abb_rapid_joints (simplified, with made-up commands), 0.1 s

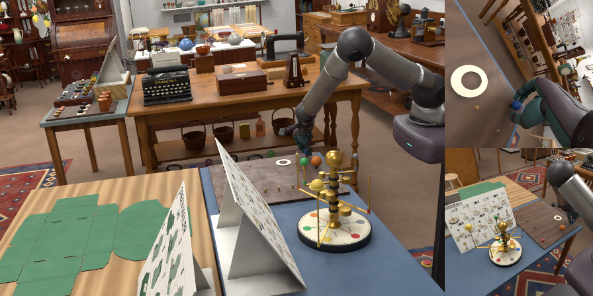R joints -18 57 -45 109 -13 23 71, 417 -245 37, -33 -9 -94, 26 -97 0, 27, tips 15 25 125, 23 67 126, 6 67 125, -10 40 66, -21 39 60. Torso joints 668. Base. Camera 773 1422 736, -1 -93 -36, -99 5 -9
MoveAbsJ [-18.0,57.0,-44.7,109.2,-13.5,23.3,70.6], v10, fine, tool0;
g_MoveTo 26.6;
Set_thumb [15.2,25.0,124.8];
Set_index [23.5,66.5,125.7];
Set_middle [6.3,66.7,125.3];
Set_ring [-9.6,39.8,65.9];
Set_little [-21.3,38.8,59.5];
Set_torso [667.8];
Set_base [0.0,0.0,0.0];

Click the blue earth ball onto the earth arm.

g_MoveTo 16.9;
Set_thumb [15.2,30.9,124.7];
Set_index [23.5,60.7,125.7];
Set_middle [6.3,61.9,125.3];
Set_ring [-9.5,39.8,66.0];
Set_little [-21.4,38.9,59.8];
Set_base [0.0,-0.1,0.0];
